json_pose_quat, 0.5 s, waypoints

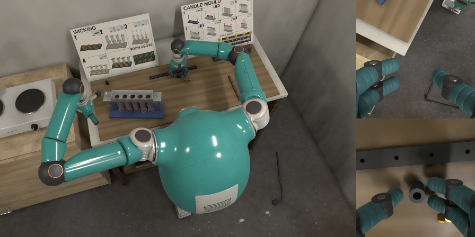R 528 -43 894, 1 1 -100, -3 -100 -1, 27, tips 0 -23 146, 12 21 147, -12 21 146. L 245 418 1124, 0 0 -100, -91 -42 0, 35, tips 0 27 146, 12 -25 147, -12 -25 146. Base. Camera -417 200 2193, 46 -11 -88, -27 -96 -2
{"right": {"position": [0.528, -0.043, 0.894], "rotation": [0.007, -1.000, 0.016, -0.005], "gripper": 0.027, "thumb": [0.000, -0.023, 0.146], "index": [0.012, 0.021, 0.147], "middle": [-0.012, 0.021, 0.146]}, "left": {"position": [0.245, 0.418, 1.124], "rotation": [0.002, -0.844, 0.537, -0.001], "gripper": 0.035, "thumb": [0.000, 0.027, 0.146], "index": [0.012, -0.025, 0.147], "middle": [-0.012, -0.025, 0.146]}, "base": [0.000, 0.000, 0.000]}

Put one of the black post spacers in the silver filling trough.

{"right": {"gripper": 0.012, "thumb": [0.000, -0.014, 0.146], "index": [0.012, 0.014, 0.147], "middle": [-0.012, 0.014, 0.146]}}
